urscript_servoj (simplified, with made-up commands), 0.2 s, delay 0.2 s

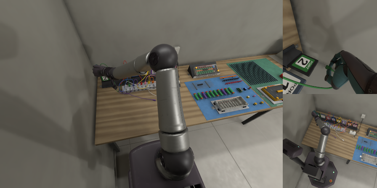R joints 0 49 32 88 -27 -19 -80, 711 307 210, 92 2 -40, -4 100 -2, 2, tips 19 34 107, 19 57 108, 7 46 62, -10 43 55, -22 42 51. Torso joints 681. Base. Camera 16 140 759, 60 -12 -79, -19 -98 0
servoj([-0.0054, 0.8606, 0.5583, 1.5280, -0.4635, -0.3273, -1.3964])
rq_move(249)
set_thumb([0.019, 0.034, 0.107])
set_index([0.019, 0.057, 0.108])
set_middle([0.007, 0.046, 0.062])
set_ring([-0.010, 0.043, 0.055])
set_little([-0.022, 0.042, 0.051])
set_torso([0.681])
set_base([0.000, 0.000, 0.0000])

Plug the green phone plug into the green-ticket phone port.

servoj([0.0138, 1.0010, 0.5852, 1.3880, -0.5986, -0.3193, -1.3976])
rq_move(255)
set_thumb([0.019, 0.044, 0.102])
set_index([0.021, 0.047, 0.102])
set_ring([-0.010, 0.043, 0.054])
set_little([-0.021, 0.042, 0.051])
set_base([0.000, 0.000, -0.0003])
